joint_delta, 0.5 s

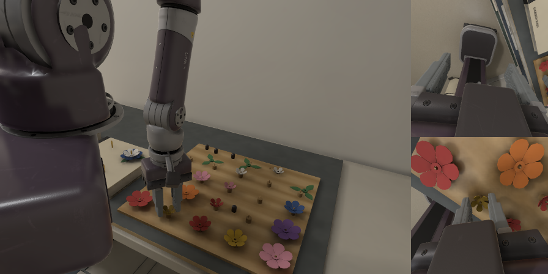R joints 49 36 53 108 1 -17 -52, 196 -345 49, 0 0 -100, 5 -100 0, 30. L joints -29 19 11 119 0 30 29, 349 29 276, 0 0 -100, 0 -100 0, 94. Torso joints 843. Base. Camera -285 -218 469, 82 -36 -44, -39 -92 4

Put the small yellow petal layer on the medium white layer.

R455394454581501573606499 L501500500500500500499500 B500500500
